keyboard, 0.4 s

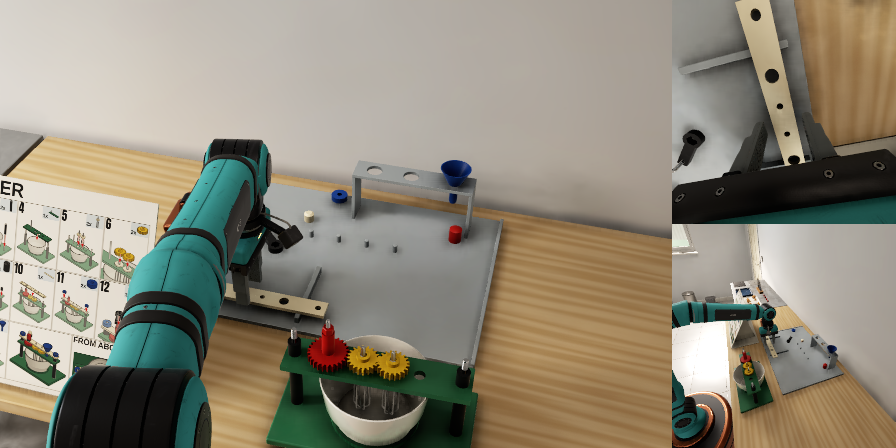R -137 896 965, 1 100 0, -27 0 -96, 44. Base. Camera 1801, 0 62 78, 100 0 0

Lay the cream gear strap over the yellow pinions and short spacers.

> d2 f8
